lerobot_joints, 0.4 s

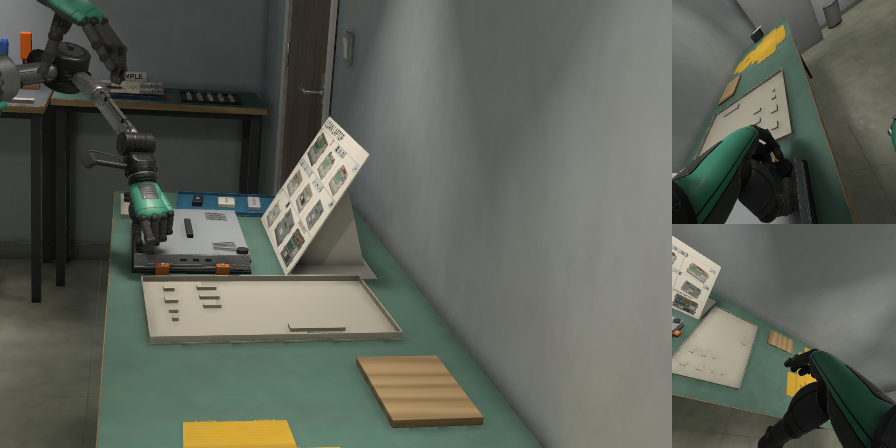R joints 8 136 41 107 121 -73 43, 438 -196 443, 0 0 -100, 100 0 0, 96, tips 15 -12 123, 21 106 124, 4 106 125, -13 107 122, -28 104 102. L joints 116 68 -125 120 92 -34 -11, 449 171 40, 0 1 -100, -54 84 1, 16, tips 17 -25 107, 18 -68 108, 7 -44 74, -10 -40 66, -22 -40 59. Torso joints 212. Base. Camera 907 -1664 658, -4 96 -27, 99 6 8
{"right_j1.pos": 7.5, "right_j2.pos": 136.1, "right_j3.pos": 40.6, "right_j4.pos": 107.3, "right_j5.pos": 121.4, "right_j6.pos": -73.4, "right_j7.pos": 43.0, "right_grip.pos": 100, "right_thumb_x.pos": 15.0, "right_thumb_y.pos": -12.0, "right_thumb_z.pos": 123.1, "right_index_x.pos": 21.1, "right_index_y.pos": 105.6, "right_index_z.pos": 124.2, "right_middle_x.pos": 3.9, "right_middle_y.pos": 106.3, "right_middle_z.pos": 125.3, "right_ring_x.pos": -12.5, "right_ring_y.pos": 106.7, "right_ring_z.pos": 121.6, "right_little_x.pos": -28.1, "right_little_y.pos": 104.4, "right_little_z.pos": 102.2, "left_j1.pos": 115.8, "left_j2.pos": 68.3, "left_j3.pos": -124.5, "left_j4.pos": 119.8, "left_j5.pos": 92.4, "left_j6.pos": -34.2, "left_j7.pos": -11.0, "left_grip.pos": 16, "left_thumb_x.pos": 16.8, "left_thumb_y.pos": -25.0, "left_thumb_z.pos": 106.8, "left_index_x.pos": 17.5, "left_index_y.pos": -68.0, "left_index_z.pos": 107.9, "left_middle_x.pos": 6.6, "left_middle_y.pos": -43.5, "left_middle_z.pos": 73.9, "left_ring_x.pos": -10.1, "left_ring_y.pos": -40.4, "left_ring_z.pos": 65.9, "left_little_x.pos": -21.8, "left_little_y.pos": -39.6, "left_little_z.pos": 59.2, "t1.pos": 212.2, "forward.pos": 0.0, "left.pos": 0.0, "turn_left.pos": 0.0}

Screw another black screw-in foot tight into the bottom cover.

{"right_j1.pos": 7.2, "right_j2.pos": 136.1, "right_j3.pos": 40.4, "right_j4.pos": 107.6, "right_j5.pos": 121.1, "right_j6.pos": -73.0, "right_j7.pos": 43.1, "right_grip.pos": 100, "right_thumb_x.pos": 14.9, "right_thumb_y.pos": -12.0, "right_thumb_z.pos": 123.1, "right_index_x.pos": 21.1, "right_index_y.pos": 105.6, "right_index_z.pos": 124.3, "right_middle_x.pos": 3.9, "right_middle_y.pos": 106.3, "right_middle_z.pos": 125.3, "right_ring_x.pos": -12.6, "right_ring_y.pos": 106.7, "right_ring_z.pos": 121.6, "right_little_x.pos": -28.2, "right_little_y.pos": 104.3, "right_little_z.pos": 102.2, "left_j1.pos": 108.0, "left_j2.pos": 69.6, "left_j3.pos": -117.7, "left_j4.pos": 129.8, "left_j5.pos": 49.8, "left_j6.pos": -46.5, "left_j7.pos": 52.2, "left_grip.pos": 16, "left_thumb_x.pos": 16.7, "left_thumb_y.pos": -25.0, "left_thumb_z.pos": 106.7, "left_index_x.pos": 17.5, "left_index_y.pos": -68.0, "left_index_z.pos": 107.9, "left_middle_x.pos": 6.6, "left_middle_y.pos": -43.6, "left_middle_z.pos": 73.4, "left_ring_x.pos": -10.1, "left_ring_y.pos": -40.4, "left_ring_z.pos": 66.2, "left_little_x.pos": -21.0, "left_little_y.pos": -38.8, "left_little_z.pos": 59.6, "t1.pos": 214.4, "forward.pos": -0.1, "left.pos": -0.1, "turn_left.pos": 0.0}
